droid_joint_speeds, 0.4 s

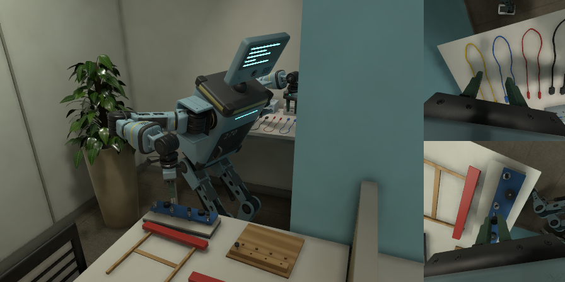R joints 108 122 -77 129 -84 85 136, 240 -540 884, 1 0 -100, -79 62 -1, 14. L joints 125 145 -74 139 -79 104 -102, 114 521 931, -1 1 -100, -99 13 1, 50. Torso joints 336. Base. Camera 1137 -1180 1547, -66 64 -38, 71 70 -5

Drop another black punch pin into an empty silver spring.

[0.00, 0.10, -0.10, 0.06, -0.04, -0.09, -0.05, 0.94, 0.00, 0.00, 0.00, 0.00, 0.00, 0.00, 0.00, 0.54, 0.001, 0.000, 0.000, 0.000]
